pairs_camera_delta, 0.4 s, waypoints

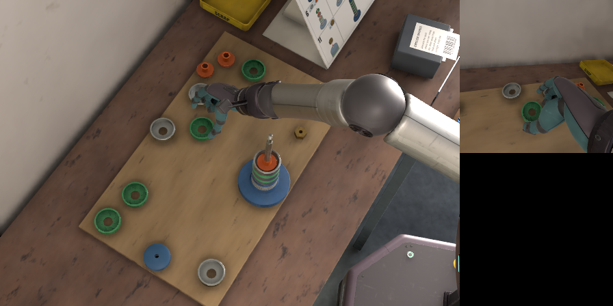R -61 -79 1610, -44 58 69, -47 -80 37, 51, tips 15 2 125, 15 92 126, 6 44 74, -10 40 66, -21 39 60. Camera 1500, 1 -42 -91

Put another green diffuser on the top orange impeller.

position x=-3 y=+7 z=+15 rotation rx=+0.3 ry=-0.5 rz=-0.1 grip=+1 thumb thumb_x=+0 thumb_y=+2 thumb_z=+0 index index_x=+0 index_y=-1 index_z=+0 middle middle_x=+0 middle_y=+0 middle_z=-1 ring ring_x=+0 ring_y=+1 ring_z=-1 little little_x=+0 little_y=+0 little_z=+0
